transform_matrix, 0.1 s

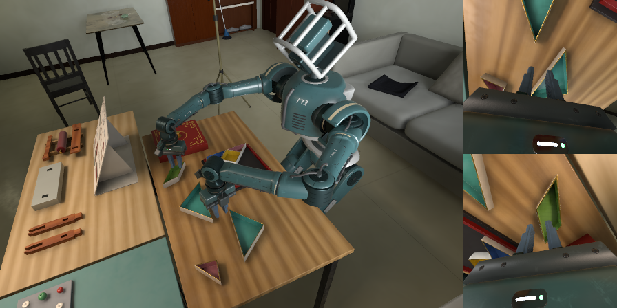R 609 -141 78, 0 1 -100, 85 -52 0, 24. L 529 208 100, 0 -1 -100, -98 -17 1, 24. Base. Camera 674 811 858, -25 -73 -63, -92 38 -8
right matrix: 0.522 0.853 0.001 0.609 0.853 -0.522 0.008 -0.141 0.007 -0.003 -1.000 0.078; gripper: 0.024
left matrix: 0.174 -0.985 -0.005 0.529 -0.985 -0.174 -0.012 0.208 0.011 0.007 -1.000 0.100; gripper: 0.024
base: 0.000 0.000 0.000

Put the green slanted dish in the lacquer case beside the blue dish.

right matrix: 0.522 0.853 0.001 0.609 0.853 -0.522 0.008 -0.141 0.008 -0.003 -1.000 0.079
left matrix: 0.062 -0.998 0.003 0.553 -0.998 -0.062 -0.004 0.257 0.004 -0.003 -1.000 0.100
